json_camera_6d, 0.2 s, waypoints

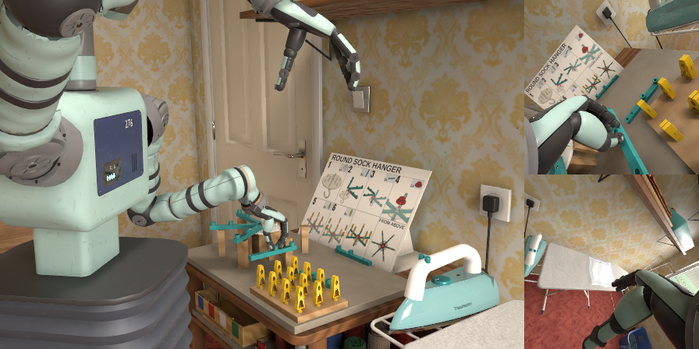R 74 -126 748, 3 98 20, 98 1 -20, 81, tips 13 -10 103, 18 89 104, 3 90 105. L 34 181 1383, 3 98 20, -84 13 -52, 8, tips 13 -30 104, 18 -50 105, 3 -51 105. Base. Camera 567, -3 -98 -20
{"right": {"position": [0.074, -0.126, 0.748], "rotation": [0.200, -0.206, 0.958, 0.979, 0.012, -0.202], "gripper": 0.081, "thumb": [0.013, -0.010, 0.103], "index": [0.018, 0.089, 0.104], "middle": [0.003, 0.090, 0.105]}, "left": {"position": [0.034, 0.181, 1.383], "rotation": [0.538, 0.154, -0.828, -0.842, 0.129, -0.523], "gripper": 0.008, "thumb": [0.013, -0.030, 0.104], "index": [0.018, -0.050, 0.105], "middle": [0.003, -0.051, 0.105]}, "base": [0.000, 0.000, 0.000]}

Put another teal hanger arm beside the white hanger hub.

{"right": {"position": [0.074, -0.127, 0.748], "rotation": [0.200, -0.206, 0.958, 0.979, 0.012, -0.202], "gripper": 0.081, "thumb": [0.013, -0.010, 0.103], "index": [0.018, 0.089, 0.104], "middle": [0.003, 0.090, 0.105]}, "left": {"position": [0.048, 0.149, 1.421], "rotation": [0.501, 0.165, -0.849, -0.865, 0.128, -0.485], "gripper": 0.000, "thumb": [0.013, -0.035, 0.103], "index": [0.018, -0.047, 0.105], "middle": [0.003, -0.049, 0.104]}, "base": [0.000, 0.000, 0.000]}
